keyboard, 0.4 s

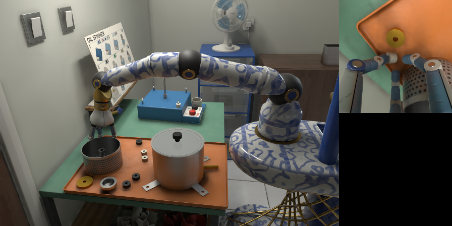R -290 560 890, -15 99 -7, 40 -1 -92, 31, tips 0 -24 146, 20 12 146, -20 12 147. Base. Camera 594, -2 44 90, 100 4 0

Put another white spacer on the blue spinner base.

> d3 r4 s5 k5 e2 l2
